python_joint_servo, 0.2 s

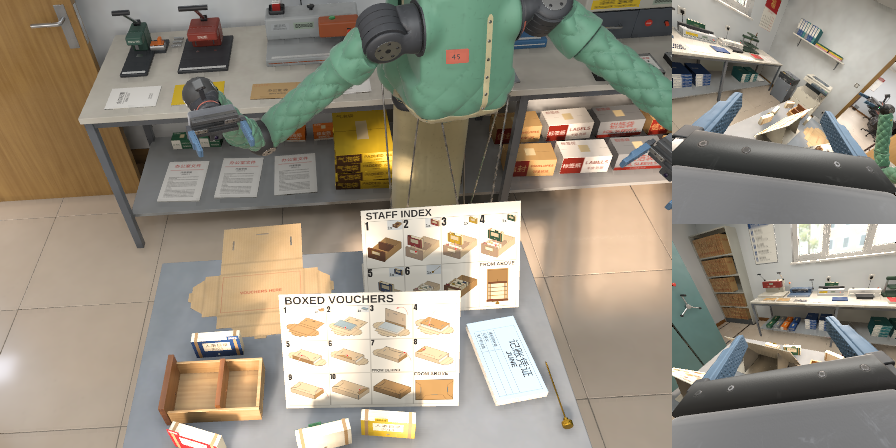R joints -19 41 69 125 -85 62 -29, 458 -719 528, 97 21 -7, 22 -97 12, 110. L joints 52 41 -34 107 -76 43 -16, 826 104 535, 35 -93 -7, -90 -36 25, 110. Torso joints 782. Base. Camera 1585 -659 1372, -69 11 -72, 21 98 -5
right.servo_j([-0.329, 0.713, 1.213, 2.181, -1.484, 1.090, -0.499])
right.gripper.move(0.110)
left.servo_j([0.907, 0.716, -0.599, 1.871, -1.334, 0.750, -0.271])
left.gripper.move(0.110)
torso.move(0.782)
base.move(0.000, 0.000, 0.000)

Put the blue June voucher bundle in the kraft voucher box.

right.servo_j([-0.330, 0.715, 1.200, 2.191, -1.511, 1.075, -0.470])
left.servo_j([0.908, 0.713, -0.602, 1.867, -1.333, 0.756, -0.278])
